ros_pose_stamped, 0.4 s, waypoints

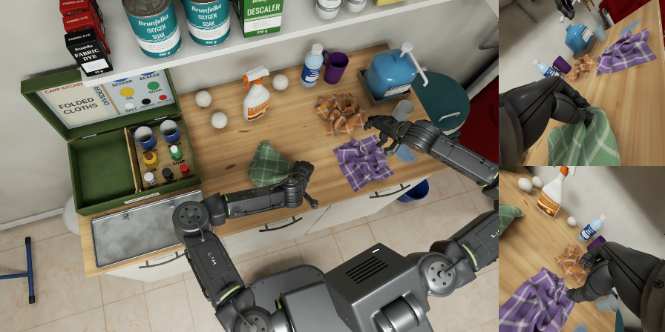R 491 -323 1100, 4 1 -100, 99 14 4, 53, tips 13 7 105, 18 72 106, 3 72 105, -11 73 102, -24 74 92. L 461 -99 983, 14 -13 -98, -69 70 -19, 0, tips 12 -30 105, 18 -43 106, 5 -42 107, -11 -38 102, -23 -40 92. Base. Camera 141 207 2077, 35 -12 -93, -29 -96 1
right_pose: {position: {x: 0.4906, y: -0.3231, z: 1.0995}, orientation: {x: 0.656, y: 0.754, z: 0.016, w: 0.010}}
right_gripper: {position: 0.0525}
right_thumb: {thumb_x: 0.0125, thumb_y: 0.0070, thumb_z: 0.1046}
right_index: {index_x: 0.0177, index_y: 0.0721, index_z: 0.1056}
right_middle: {middle_x: 0.0032, middle_y: 0.0722, middle_z: 0.1050}
right_ring: {ring_x: -0.0107, ring_y: 0.0725, ring_z: 0.1020}
right_little: {little_x: -0.0236, little_y: 0.0742, little_z: 0.0917}
left_pose: {position: {x: 0.4607, y: -0.0989, z: 0.9832}, orientation: {x: -0.380, y: 0.920, z: -0.087, w: 0.038}}
left_gripper: {position: 0.0000}
left_thumb: {thumb_x: 0.0124, thumb_y: -0.0300, thumb_z: 0.1051}
left_index: {index_x: 0.0183, index_y: -0.0426, index_z: 0.1057}
left_middle: {middle_x: 0.0055, middle_y: -0.0425, middle_z: 0.1067}
left_ring: {ring_x: -0.0108, ring_y: -0.0378, ring_z: 0.1020}
left_little: {little_x: -0.0235, little_y: -0.0398, little_z: 0.0916}
base: {forward: 0.0000, left: 0.0000, turn_left: 0.000}

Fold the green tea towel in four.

right_pose: {position: {x: 0.4918, y: -0.3285, z: 1.1011}, orientation: {x: 0.656, y: 0.754, z: 0.016, w: 0.010}}
right_gripper: {position: 0.0528}
right_thumb: {thumb_x: 0.0127, thumb_y: 0.0067, thumb_z: 0.1046}
right_index: {index_x: 0.0177, index_y: 0.0723, index_z: 0.1056}
right_middle: {middle_x: 0.0032, middle_y: 0.0723, middle_z: 0.1050}
right_ring: {ring_x: -0.0107, ring_y: 0.0727, ring_z: 0.1020}
right_little: {little_x: -0.0235, little_y: 0.0742, little_z: 0.0917}
left_pose: {position: {x: 0.4393, y: -0.1214, z: 0.9504}, orientation: {x: -0.381, y: 0.920, z: -0.080, w: 0.036}}
left_thumb: {thumb_x: 0.0163, thumb_y: -0.0628, thumb_z: 0.0886}
left_index: {index_x: 0.0157, index_y: -0.0233, index_z: 0.0959}
left_middle: {middle_x: 0.0040, middle_y: -0.0311, middle_z: 0.0999}
left_ring: {ring_x: -0.0108, ring_y: -0.0379, ring_z: 0.1021}
left_little: {little_x: -0.0234, little_y: -0.0397, little_z: 0.0916}
base: {forward: 0.0000, left: 0.0002, turn_left: 0.000}
